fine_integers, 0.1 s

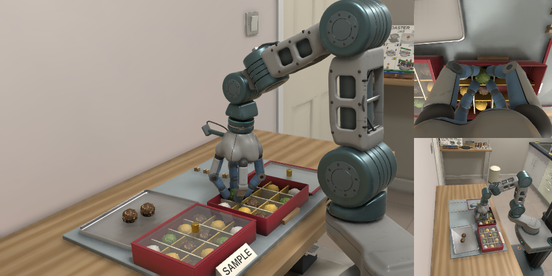R 486 -143 57, 11 0 -99, -70 -71 -7, 27, tips 0 -23 157, 23 0 157, 0 22 157, -23 0 157. Base. Camera -87 697 520, 59 -75 -30, -80 -60 -5
48641,-14284,5719,-28645,11828,-1541,2680,0,-2346,15714,2294,0,15708,0,2235,15747,-2286,0,15720,0,0,0

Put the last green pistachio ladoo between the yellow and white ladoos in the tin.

48625,-14226,5682,-28654,11813,-1541,1238,0,-2095,15664,1844,0,15508,0,1785,15547,-1836,0,15520,1,0,-2
